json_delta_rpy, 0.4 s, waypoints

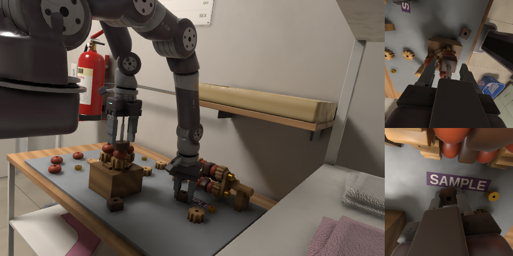R 519 -153 30, 13 4 -99, 31 -95 0, 37. L 367 -1 197, 0 0 -100, -100 -1 0, 59. Base. Camera -109 -621 405, 78 59 -19, 62 -77 14

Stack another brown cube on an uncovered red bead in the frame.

{"right": {"position": {"x": -13.8, "y": 18.6, "z": 102.6}, "rotation": {"roll": 0.1, "pitch": 0.2, "yaw": 11.6}, "grip": 0.35}, "left": {"position": {"x": -0.9, "y": 15.9, "z": 87.0}, "rotation": {"roll": -0.1, "pitch": 0.2, "yaw": 0.2}}, "base": {"forward": -0.1, "left": 0.0, "turn_left": 0.0}}
